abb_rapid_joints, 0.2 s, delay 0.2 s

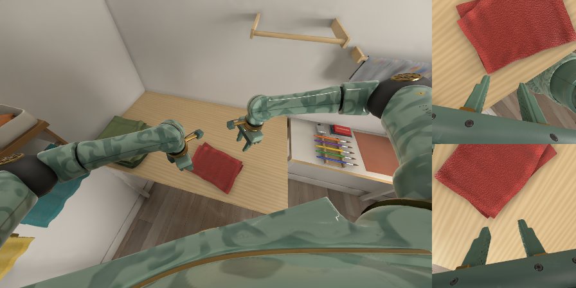R joints 83 49 -107 104 97 -70 -22, 437 -221 943, 6 13 -99, 98 16 8, 45. L joints 68 21 -91 101 87 -93 30, 405 23 941, 11 -11 -99, -98 -16 -9, 45. Torso joints 431. Base. Head -14 54. Camera 108 -18 1458, 56 -14 -81, -25 -97 0
T_ROB_R: MoveAbsJ [83.5,48.9,-107.3,104.0,97.2,-70.4,-22.0], vmax, fine, tool0;
T_ROB_R: g_MoveTo 45.3;
T_ROB_L: MoveAbsJ [68.1,20.9,-90.7,101.4,87.4,-93.4,29.6], vmax, fine, tool0;
T_ROB_L: g_MoveTo 44.9;
Set_torso [430.8];
Set_base [0.0,0.0,0.0];
Set_head [-14.4,54.4];

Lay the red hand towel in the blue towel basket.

T_ROB_R: MoveAbsJ [82.6,45.4,-104.9,94.4,105.8,-72.5,-38.9], vmax, fine, tool0;
T_ROB_R: g_MoveTo 48.3;
T_ROB_L: MoveAbsJ [67.3,20.6,-90.9,103.2,86.1,-93.1,40.2], vmax, fine, tool0;
T_ROB_L: g_MoveTo 47.9;
Set_base [0.0,-0.1,0.0];
Set_head [-14.3,54.3];
